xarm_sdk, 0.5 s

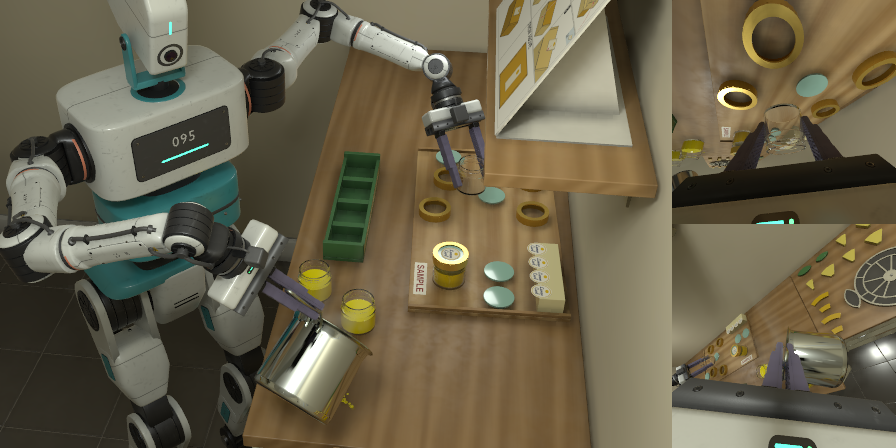R 626 -54 305, 23 62 -75, 20 -79 -59, 6. L 315 606 90, 68 -17 -71, 24 97 0, 65. Base. Camera 1497 -656 1290, -63 47 -61, 61 80 -1
right.set_servo_cartesian([626.0, -53.8, 304.7, -142.1, -17.6, 1.0])
right.set_gripper_position(38)
left.set_servo_cartesian([315.5, 606.2, 90.5, 180.0, 44.8, 166.1])
left.set_gripper_position(432)
base.move(0.0, 0.0, 0.0)

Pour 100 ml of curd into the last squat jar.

right.set_servo_cartesian([625.1, -54.4, 307.3, -142.0, -17.7, 1.0])
right.set_gripper_position(0)
left.set_servo_cartesian([372.5, 495.0, 112.7, 179.7, 45.0, 159.5])
left.set_gripper_position(366)
base.move(-0.2, 0.0, 0.0)
